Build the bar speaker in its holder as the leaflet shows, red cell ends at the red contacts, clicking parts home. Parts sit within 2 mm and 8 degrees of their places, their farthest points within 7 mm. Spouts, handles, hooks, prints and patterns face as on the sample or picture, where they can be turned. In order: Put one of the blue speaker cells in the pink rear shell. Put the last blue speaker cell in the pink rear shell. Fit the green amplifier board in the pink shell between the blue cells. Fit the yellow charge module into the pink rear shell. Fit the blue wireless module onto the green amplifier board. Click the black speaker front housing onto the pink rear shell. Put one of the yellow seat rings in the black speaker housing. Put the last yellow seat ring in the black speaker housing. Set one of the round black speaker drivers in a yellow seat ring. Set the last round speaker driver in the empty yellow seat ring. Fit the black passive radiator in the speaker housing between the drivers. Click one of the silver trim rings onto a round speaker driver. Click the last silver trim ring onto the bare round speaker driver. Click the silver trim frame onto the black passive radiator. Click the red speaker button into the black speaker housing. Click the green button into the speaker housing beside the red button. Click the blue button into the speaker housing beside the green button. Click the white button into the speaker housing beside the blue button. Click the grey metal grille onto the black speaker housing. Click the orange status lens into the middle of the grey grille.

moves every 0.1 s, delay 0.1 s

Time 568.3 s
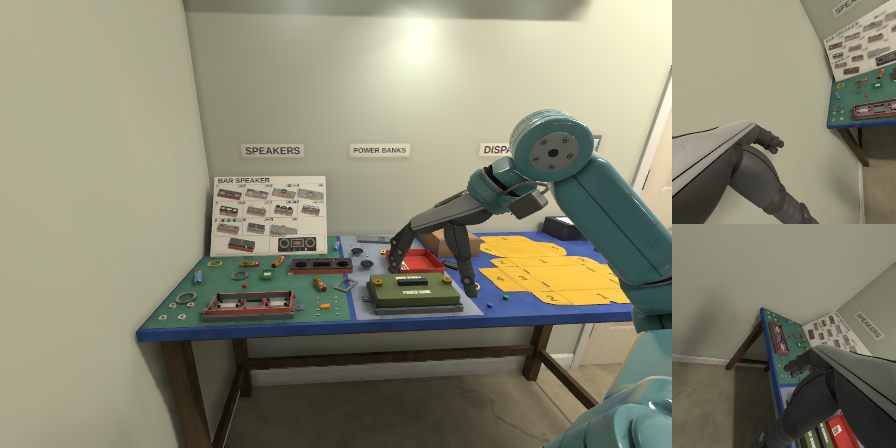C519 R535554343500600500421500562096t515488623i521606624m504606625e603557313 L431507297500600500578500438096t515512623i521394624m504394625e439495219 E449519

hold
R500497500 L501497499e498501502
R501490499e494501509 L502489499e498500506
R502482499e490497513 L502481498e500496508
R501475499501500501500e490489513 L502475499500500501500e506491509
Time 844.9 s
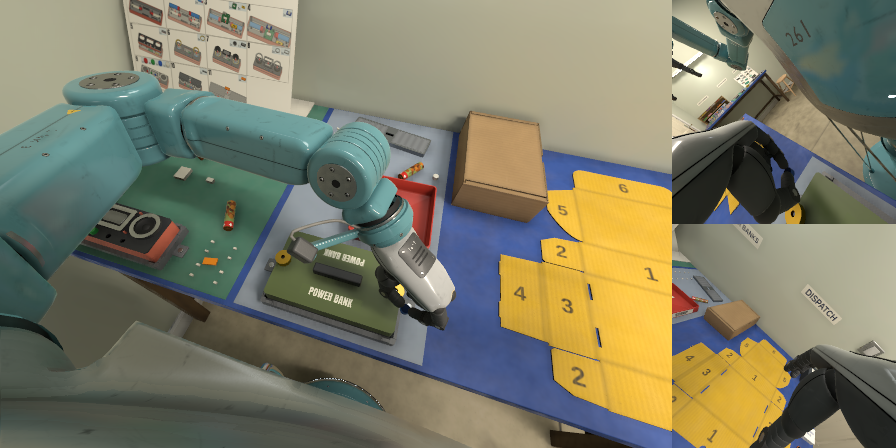C557 R625540250500600500530500595096t515488623i521606624m504606625e627550186 L521597278506600493418509557001t518466607i519444609m506456564e436554320 E518557

L449501525499486501500t500492496i501508495e433493482
L449501525500486500500t501492496m500499499e434491475
L449501524500486500500
L448500523500486501500t501493497i502507496
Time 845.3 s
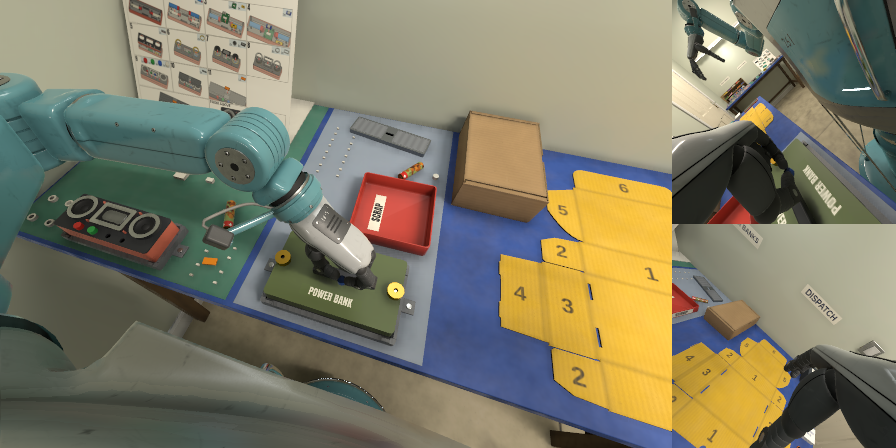C557 R625540250500600500530500595096t515488623i521606624m504606625e627550186 L500597288508599493408510539002t518466607i518444609m506455563e407551313 E518557

L447500521500486501500t501492496i502508495
L447500520500486501500t500493497i501507496
L446501519500486501500t500494497
L446501518500486501500t500495497i500506497
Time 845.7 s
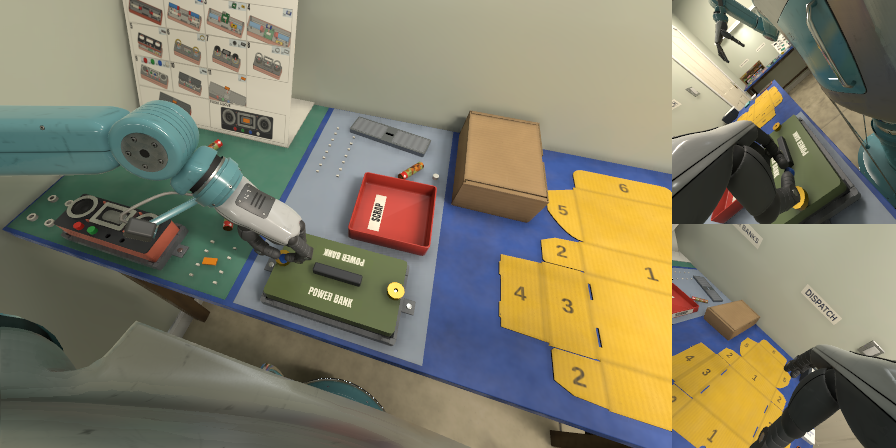C557 R625540250500600500530500595096t515488623i521606624m504606625e627550186 L478597296508600495402509519002t518466607i518444609m506455563e383545294 E518557

L446500516500486500500t500496498i501504498
L445500515499485500500m500501501
L444500514499485501500m500501502
L444501512500486501500e487484448
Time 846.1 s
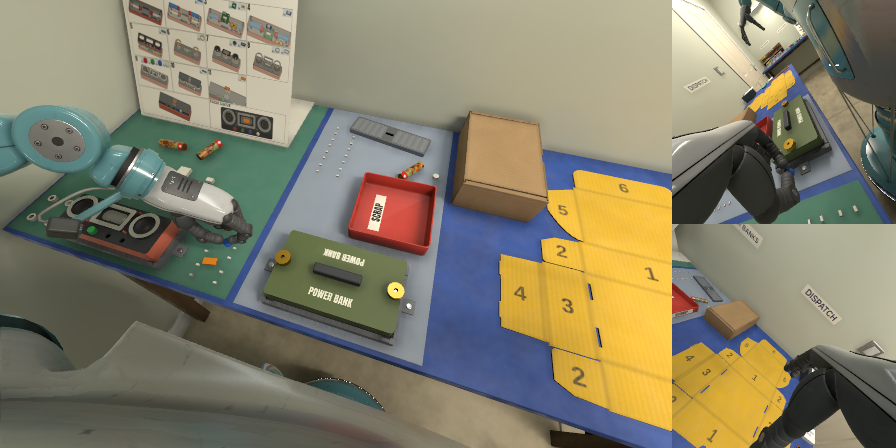C557 R625540250500600500530500595096t515488623i521606624m504606625e627550186 L454597303510599496400510498002t517466607i519444609m506455563e370536270 E518557

L444501510500486501500
L444500509500486500500
L444500509500486500500
L445500509500486501500
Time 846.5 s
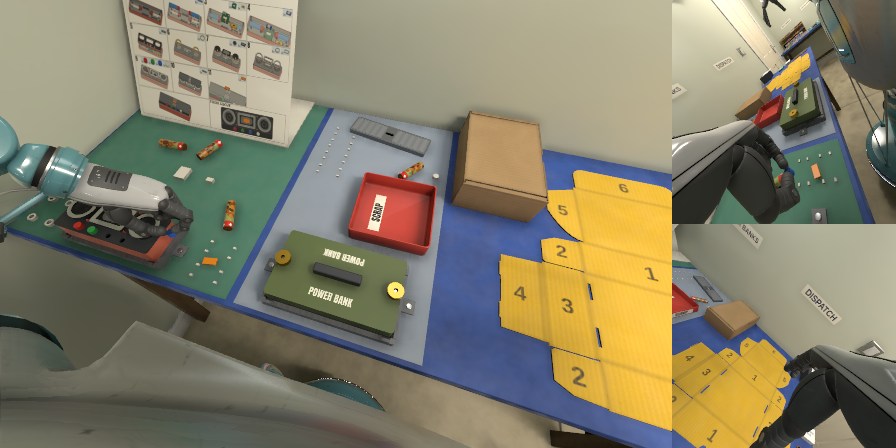C557 R625540250500600500530500595096t515488623i521606624m504606625e627550186 L431597307510599498403510477001t517466607i519444609m506456565e367530250 E518557

L447501508500487501500
L452502507500488501500
L458503506499489500500
L466506504499491500500
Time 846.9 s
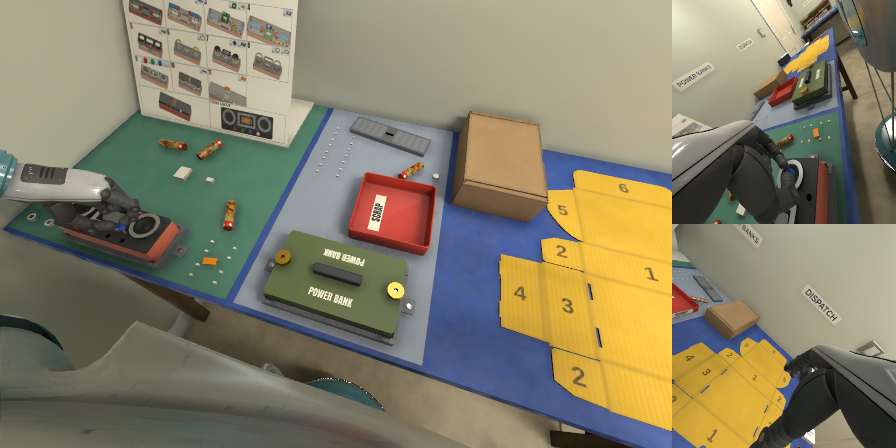C557 R625540250500600500530500595096t515488623i521606624m504606625e627550186 L409598310510599500409509460001t517466607i519444609m506456565e367528239 E518557

L474510502500494501500
L485512500500497501500
L494511499
L499507499
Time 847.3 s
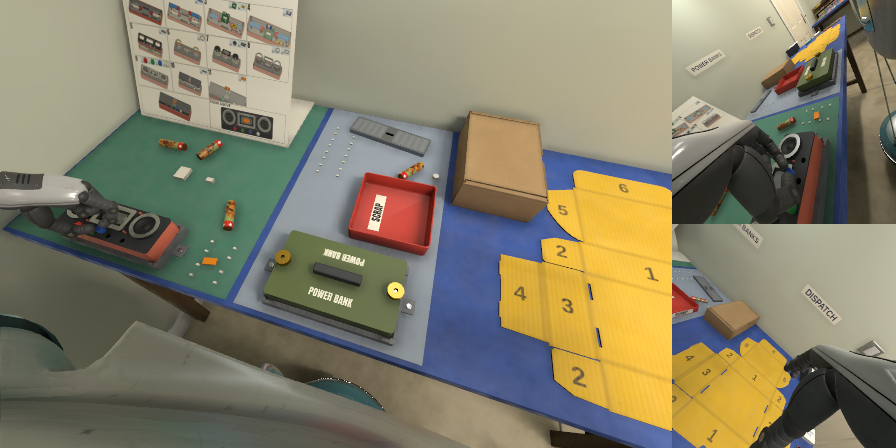C557 R625540250500600500530500595096t515488623i521606624m504606625e627550186 L400602310510599500412509453001t517466607i519444609m506456565e367529237 E518557

hold
hold
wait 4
L500503500
L500506500
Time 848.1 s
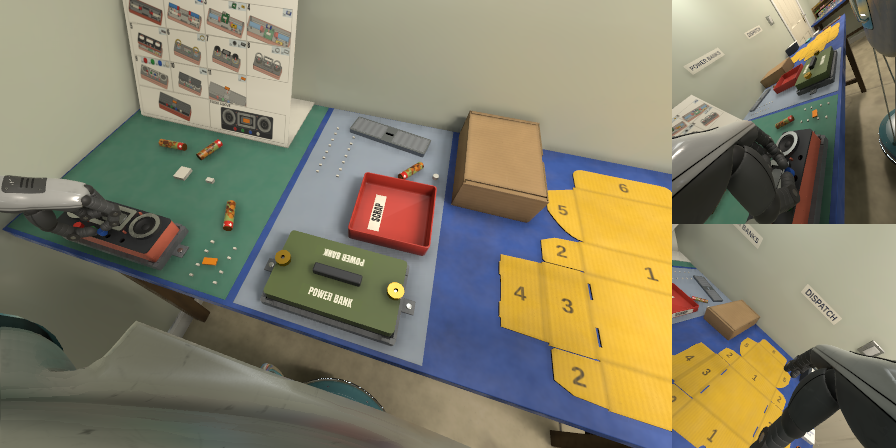C557 R625540250500600500530500595096t515488623i521606624m504606625e627550186 L400603310510600500412509453001t517466607i519444609m506456565e367529237 E518557

L500506501
L500504501
L500504500
Lt501496498i501505497
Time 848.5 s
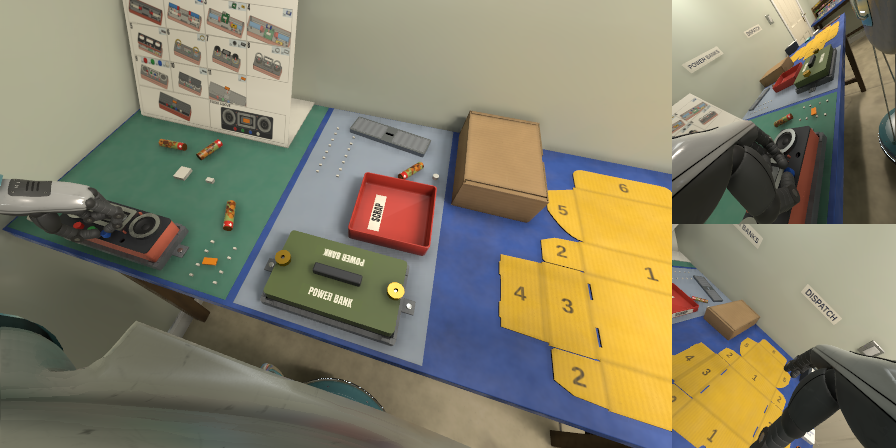C557 R625540250500600500530500595096t515488623i521606624m504606625e627550186 L400605310510600500412509453001t517466607i519444609m506456565e367530238 E518557

L500502500i501504497
Li501505497
Lt501495498i501506497m500500499
Lt501494497
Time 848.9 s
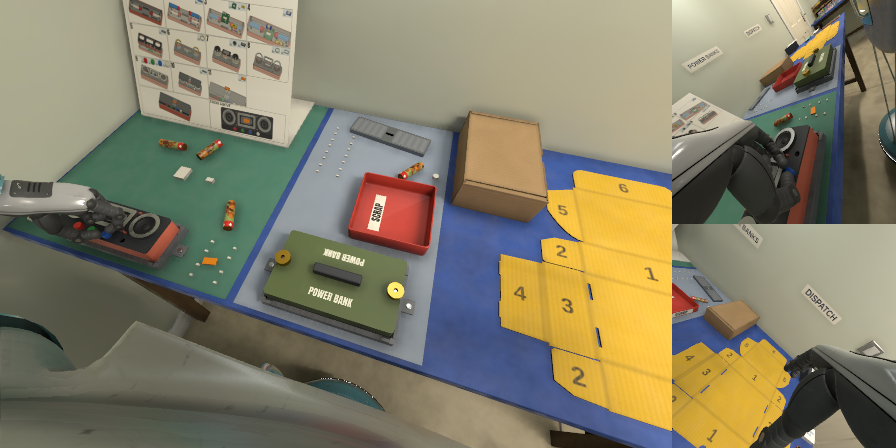C557 R625540250500600500530500595096t515488623i521606624m504606625e627550186 L400605311510600500412509453001t518466607i519444608m506456565e367530238 E518557

Lt501493497i501507496
L501503500t501488494i502512493
L501505500t502481489i503518488
L501507500500500501500t502479487i504520486
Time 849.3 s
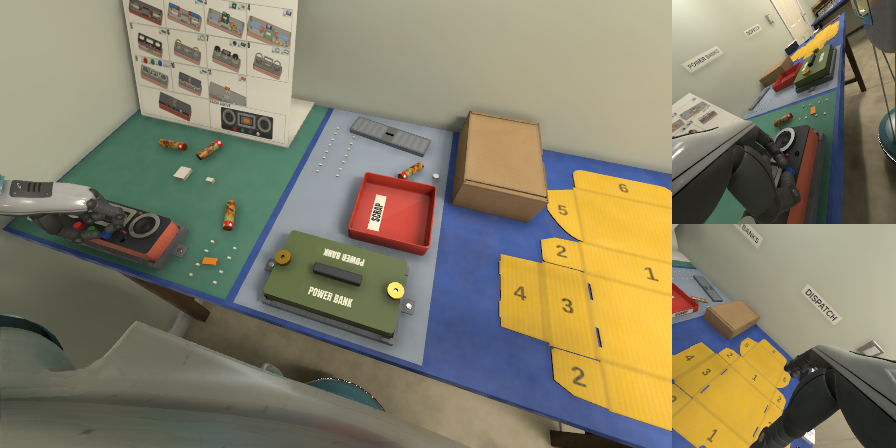C557 R625540250500600500530500595096t515488623i521606624m504606625e627550186 L400605311510600500412509453001t518466607i519444608m506456564e367530238 E518557

L500508500
L501510500i504520485m500499499
L501512500499500501500
L501513500
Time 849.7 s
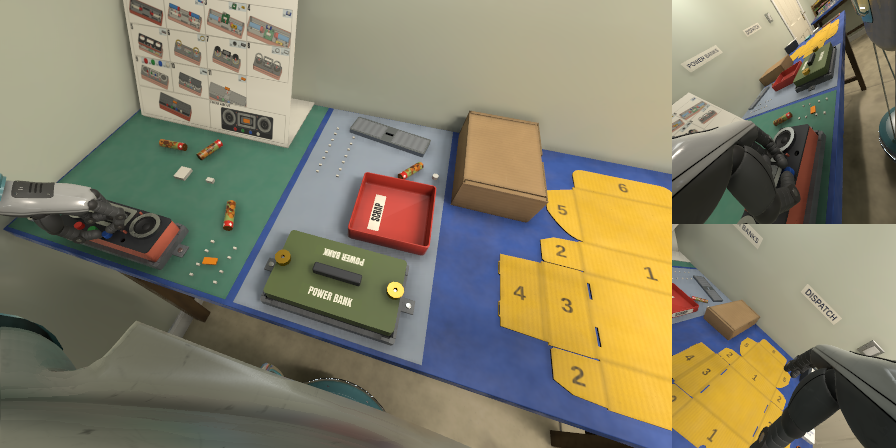C557 R625540250500600500530500595096t515488623i521606624m504606625e627550186 L399606311509600501412508453001t518466606i519444608m506455564e367530239 E518557

L501514500
L501515500
hold
hold
L500506500t501489495i502512494
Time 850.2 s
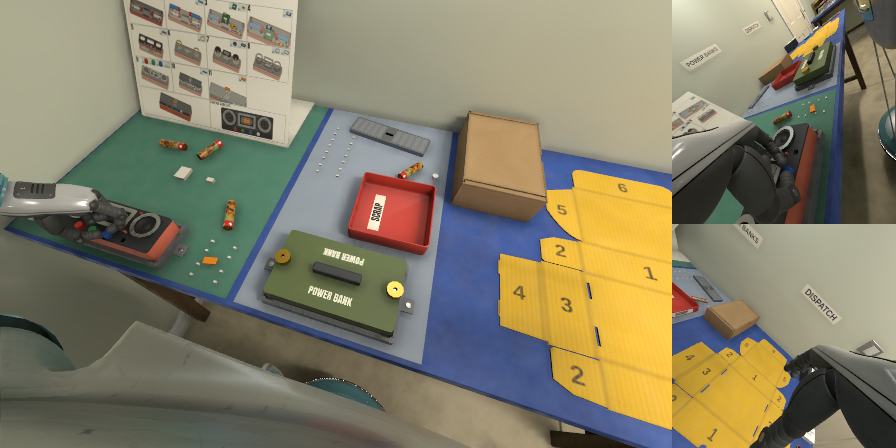C557 R625540250500600500530500595096t515488623i521606624m504606625e627550187 L399606311508600501412508452002t518466605i519443607m506455563e367530239 E518557

L500500499500500500500t500500501i500501500
L500499499t500501500i500499500
L500498500t500502500i500498500
L500494500t500503501i500497500
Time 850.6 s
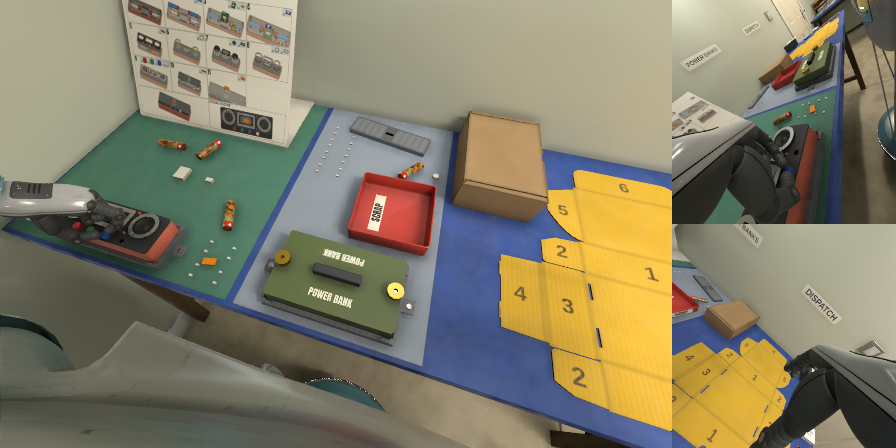C557 R625540250500600500530500595096t515488623i521606624m504606625e627550186 L399606310508600500412507452002t518466606i519443608m506455563e367529238 E518557

L499489500500499500500t500504500i499494500m500501504
L499486500t500502500m500500506
L500486500m500500506
Lm500500506
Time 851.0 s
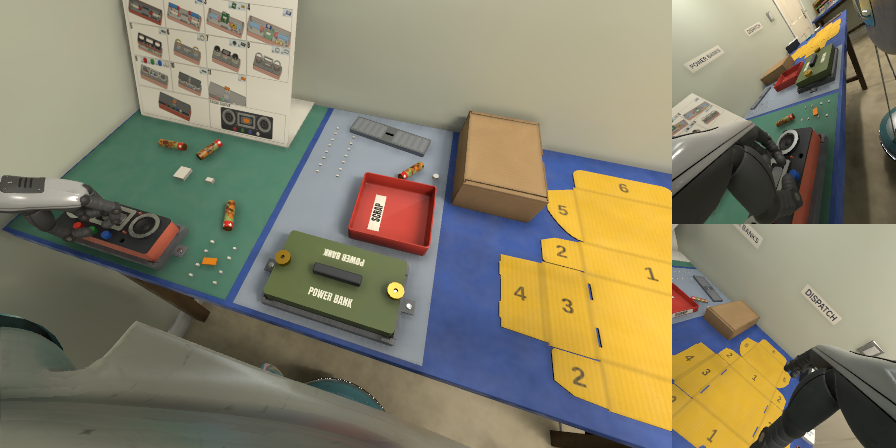C557 R625540250500600500530500595096t515488623i521606624m504606625e627550186 L399602310508600501413507452008t518470606i518438608m506456566e367528236 E518557

L500497500m500500502
Lm500500502
L500500500m500500502
hold
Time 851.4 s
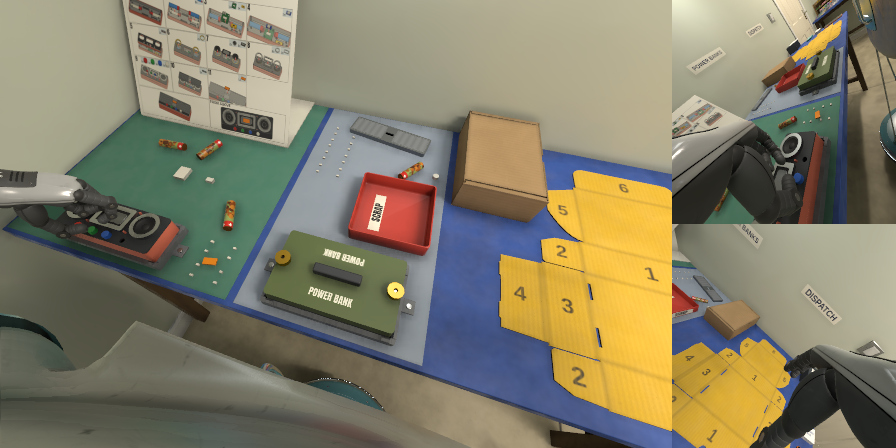C557 R625540250500600500530500595096t515488623i521606624m504606625e627550186 L399600310508600501413507452009t518470606i518436608m506455571e368528235 E518557

L505497501m500500502
L513492504500498500500
L525490507500495500500m500500501
L539493510500492500500m500501501
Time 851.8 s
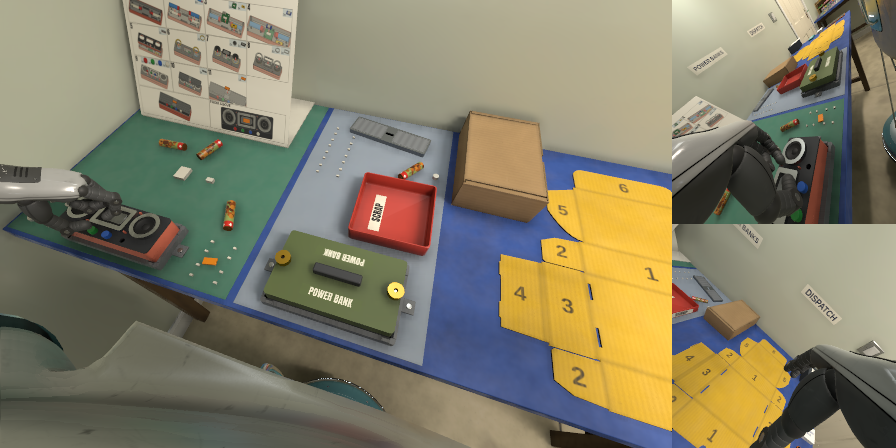C557 R625540250500600500530500595096t515488623i521606624m504606625e627550186 L403597311508600501414507450009t518470606i518436608m506456573e368527236 E518557

L549497513500490500500
L553499515500490500500e500492530
L553500515500490500500e500494535
L552500514501490499500e502498538
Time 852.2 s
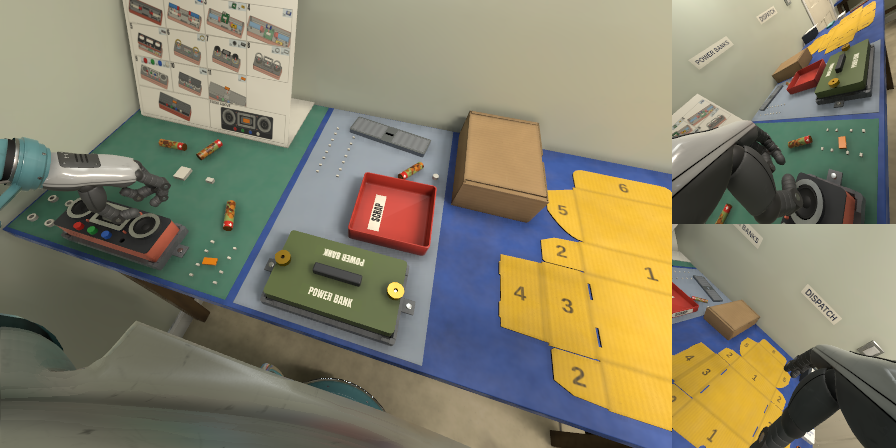C557 R625540250500600500530500595096t515488623i521606624m504606625e627550186 L423596317507600501421506439008t518470606i518436608m506457574e368523244 E518557

L551500513501490499500e502509539
L552500513500490499500
L553499515500489499500
L554499517501488499500
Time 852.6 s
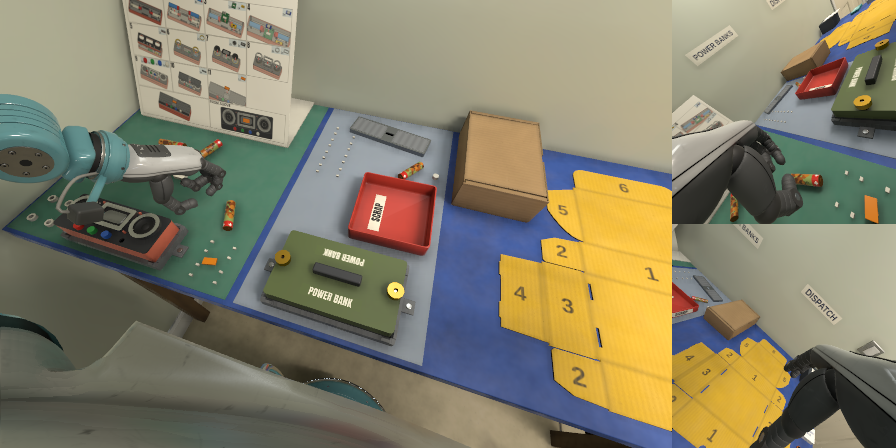C557 R625540250500600500530500595096t515488623i521606624m504606625e627550186 L445596323507600502430507429008t518470606i518436608m506457574e368527261 E518557

L554500517501488500500
L555499517501488500500
L556499516501488499500
L556499516501489499500e553534555
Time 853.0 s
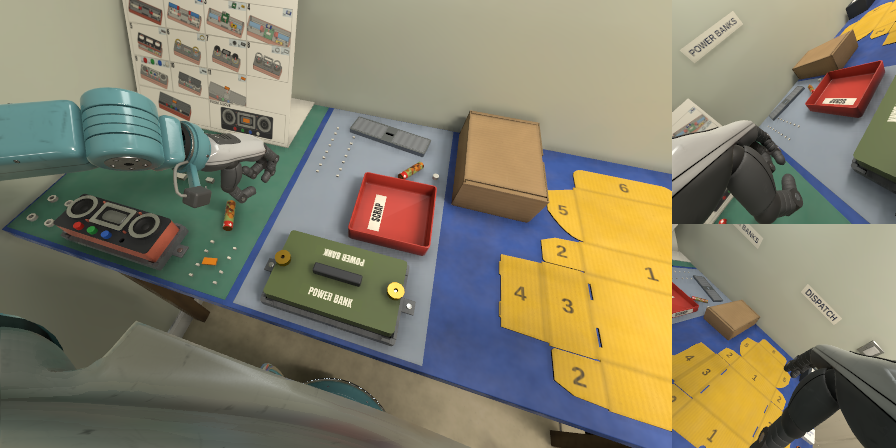C557 R625540250500600500530500595096t515488623i521606624m504606625e627550186 L468596330507600504443508418008t518470606i518436608m506457574e377545285 E518557

L556500515500489500500
L556500515500489500500
L557501514501489500500
L557500515501489500500
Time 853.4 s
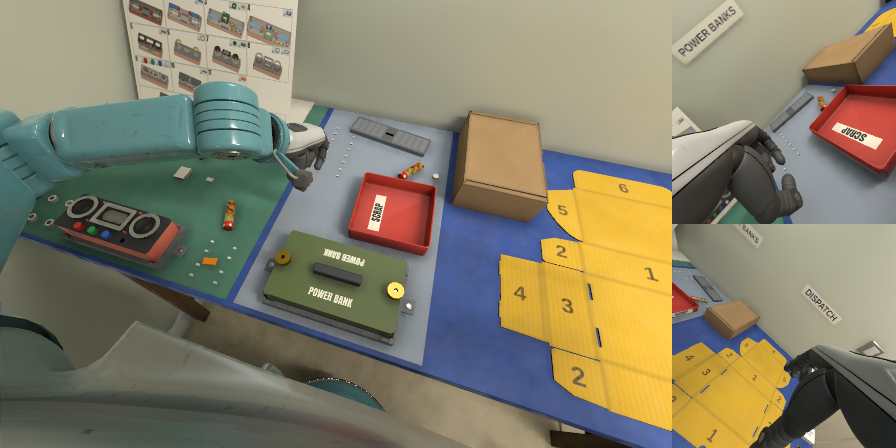C557 R625540250500600500530500595096t515488623i521606624m504606625e627550186 L491596337507600505458508410008t518470606i518436608m506457574e401558307 E518557

L556500515501490500500e567508522
L556500514500490500500e566503516
L556499514501489500500e566501510
L556500515501489500500e565499504
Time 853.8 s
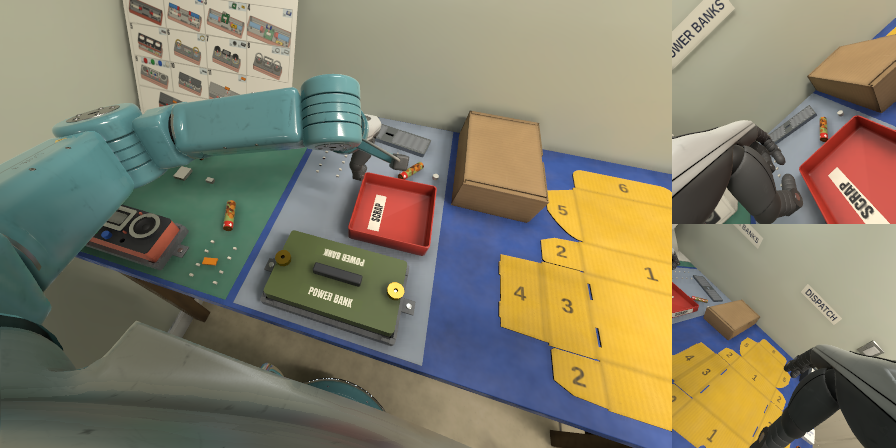C557 R625540250500600500530500595096t515488623i521606624m504606625e627550186 L515596344505600507472508404008t518470606i518436608m506457574e429562317 E518557

L556500515501490499500e564496499
L556501515500490499500e563493494
L553503514500490499500
L547508513501491500500
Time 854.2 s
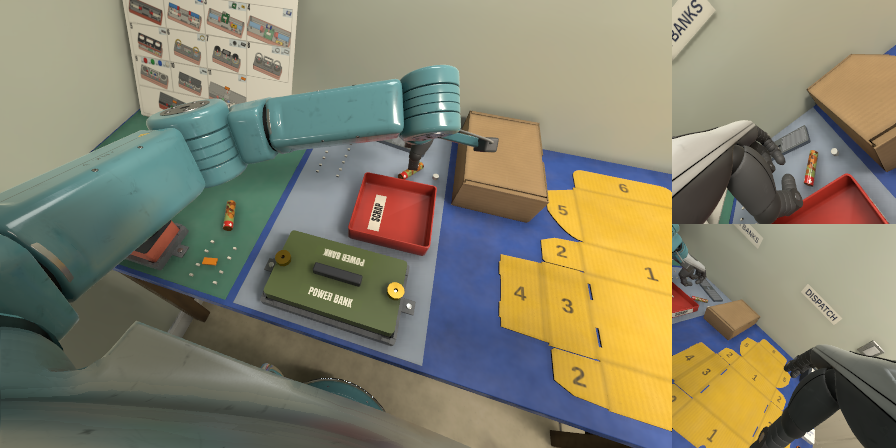C557 R625540250500600500530500595096t515488623i521606624m504606625e627550186 L538596350504600507488508401008t518470606i518436608m506457574e457561317 E518557

L537515510501492500500e545492484
L524521507e528493489
L513523505e513497493
L505520503e504500497
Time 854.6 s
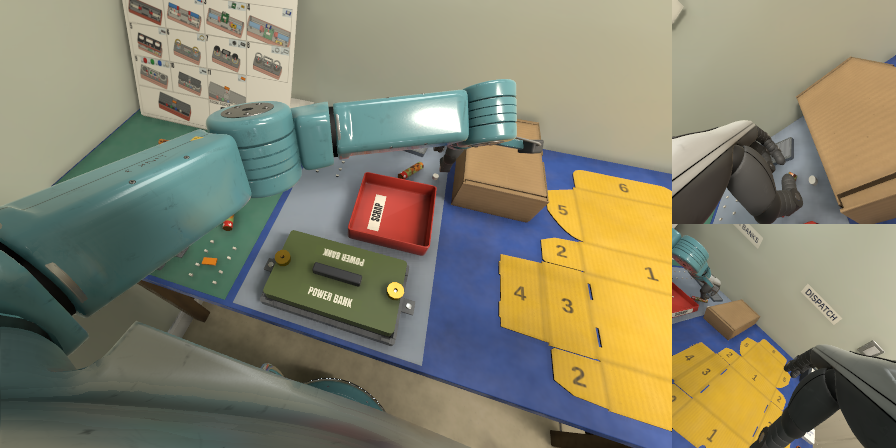C557 R625540250500600500530500595096t515488623i521606624m504606625e627550186 L551602354503600508497508400008t518470606i518436608m506457574e476557311 E518557

L501515500e500501499
L499508500500500499500
hold
hold
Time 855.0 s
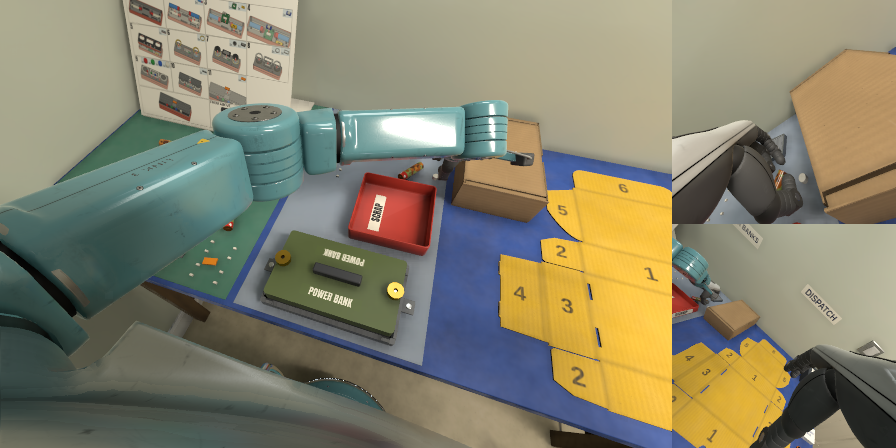C557 R625540250500600500530500595096t515488623i521606624m504606625e627550186 L552608354504600509497509400008t518470606i518436608m506457574e478558310 E518557

hold
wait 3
L502506502
L503513503
L503517503
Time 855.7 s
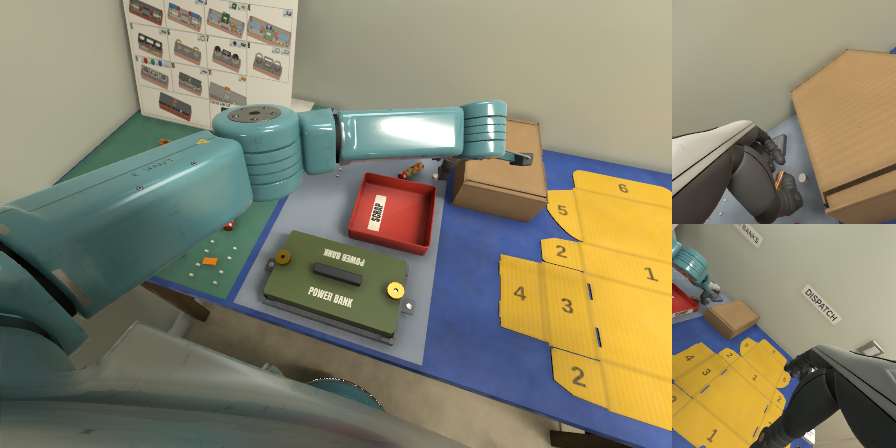C557 R625540250500600500530500595096t515488623i521606624m504606625e627550186 L553609355504600508497509400008t518470606i518436608m506457574e478558310 E518557

L502516502
L502514501
L500511500
L500507500
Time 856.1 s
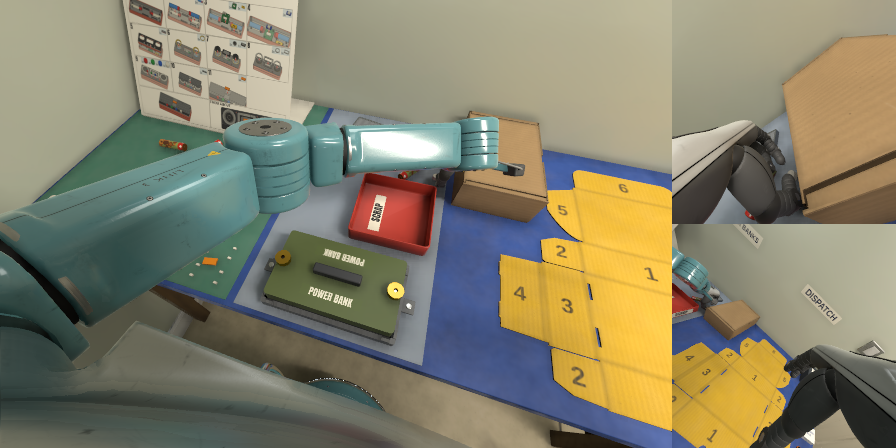C557 R625540250500600500530500595096t515488623i521606624m504606625e627550186 L554615356504600508497508400008t518470606i518436608m506457574e480561308 E518557

hold
hold
hold
Lt500495500i501505500
hold
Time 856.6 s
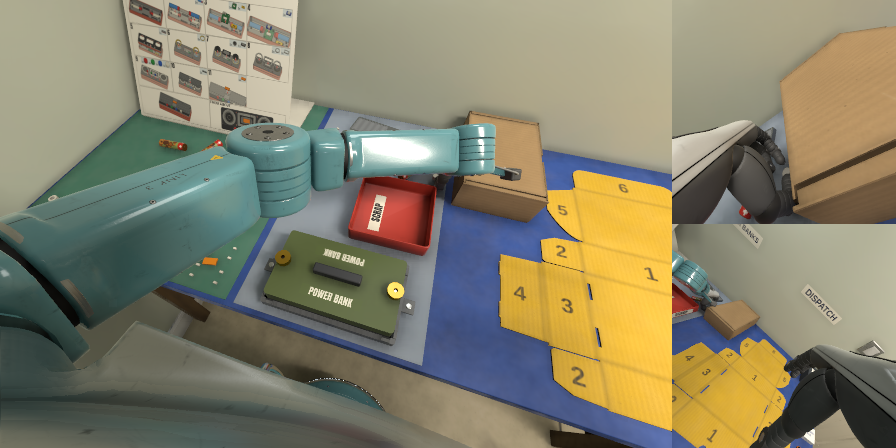C557 R625540250500600500530500595096t515488623i521606624m504606625e627550186 L554617356504600509497509400008t518470606i518436608m506457574e480562307 E518557

hold
Li500505500
Lt500499500i500505500
Lt500501500i499500500
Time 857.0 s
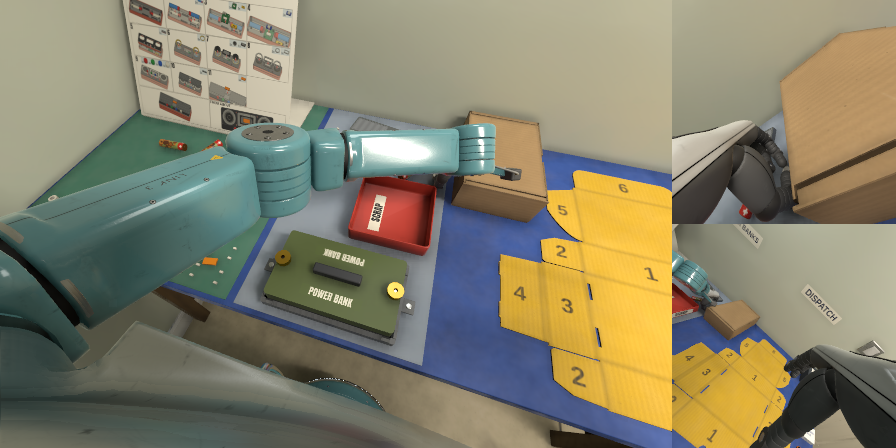C557 R625540250500600500530500595096t515488623i521606624m504606625e627550186 L554617356504600509497509400001t518465606i519442608m506457574e480562307 E518557

Lt500500498i500502498
Lt500496497i501504497m500500497
Lt501493497i502508497
Lm500500497
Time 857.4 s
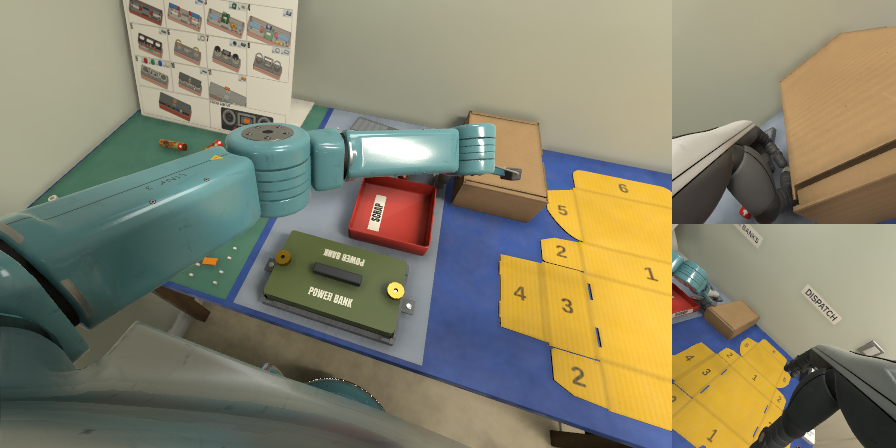C557 R625540250500600500530500595096t515488623i521606624m504606625e627550186 L553617356504600509497509400001t518466606i519443607m506457572e480562307 E518557

Lm500500497
Li500507496m500500497
Lm500500497
Lm500500497
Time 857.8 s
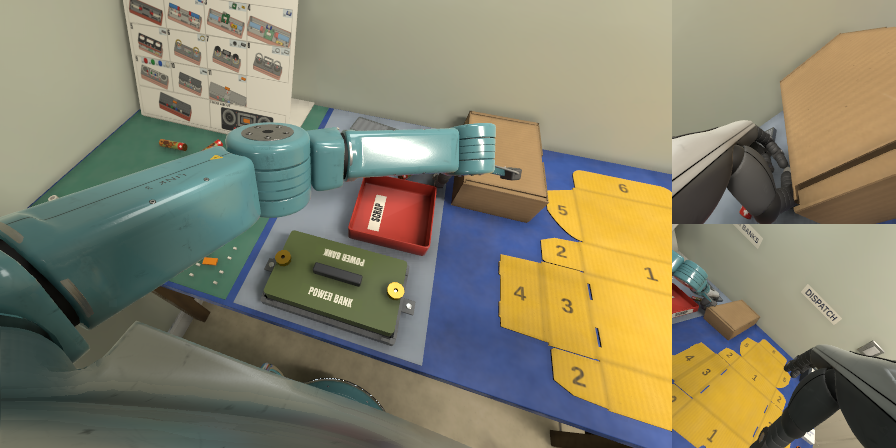C557 R625540250500600500530500595096t515488623i521606624m504606625e627550186 L553617356504600509497509400001t518466606i519444608m506457569e480562307 E518557

hold
Lm500500497
L500499500
L500498500
L500495501m500499498
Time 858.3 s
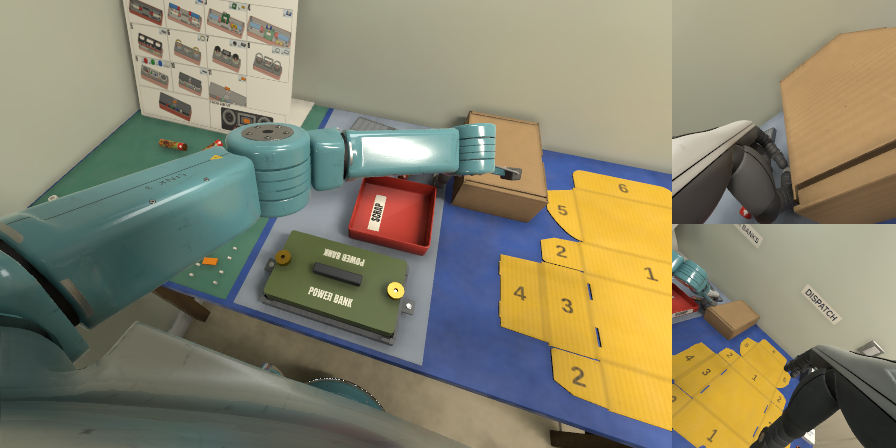C557 R625540250500600500530500595096t515488623i521606624m504606625e627550186 L553617356504600508497509400001t518466607i518444608m506457565e480562307 E518557

L500494500
L500493500
L500493500
L500495501
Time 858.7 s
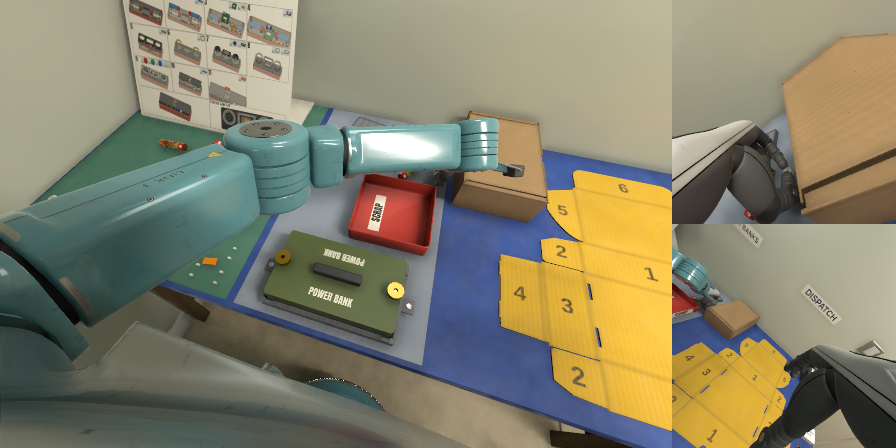C557 R625540250500600500530500595096t515488623i521606624m504606625e627550186 L554615356504600508497509400001t518466607i518444608m506456563e480561308 E518557

hold
L500499500
hold
hold
L499489500
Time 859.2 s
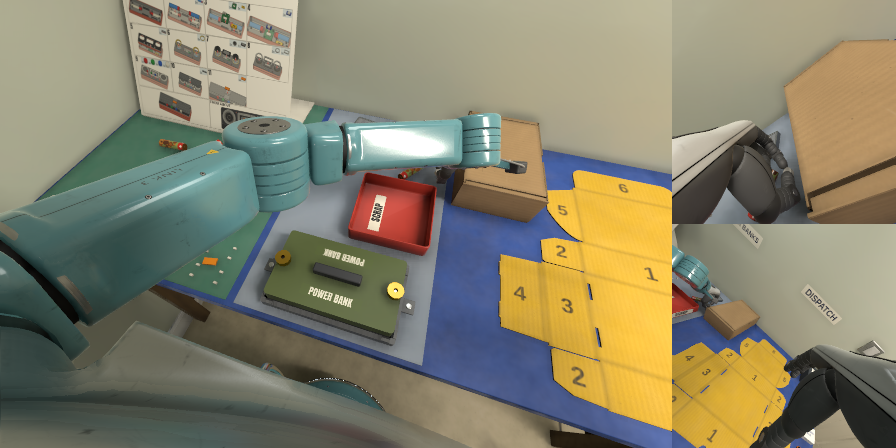C557 R625540250500600500530500595096t515488623i521606624m504606625e627550186 L554613356504600508497509400001t518466607i518444608m506456563e480560308 E518557

L497476499e494486509
L488466496500502500500e481480517
L477464493500504500500e467483521
L462474489500508500500e451492523
